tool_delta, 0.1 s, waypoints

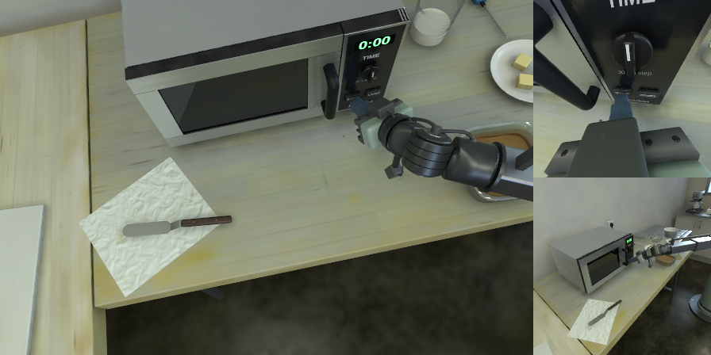R 123 737 452, -39 53 75, 89 0 46, 0. Camera 816, -8 92 38, 100 9 0

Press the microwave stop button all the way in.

R500493485500501501540
